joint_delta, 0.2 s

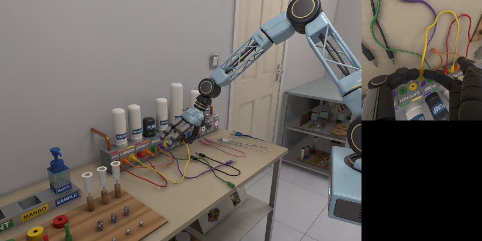R joints 42 40 39 108 -8 22 -71, 777 -54 905, 35 29 -89, 35 84 41, 7, tips 0 -18 157, 30 94 176, 0 13 159, -30 94 176. Torso joints 455. Base. Camera 244 987 1415, 43 -84 -33, -89 -46 0

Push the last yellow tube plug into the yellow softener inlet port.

R580569571471553513385493t500521486i500501500m500466474r500499501 T499 B500500500
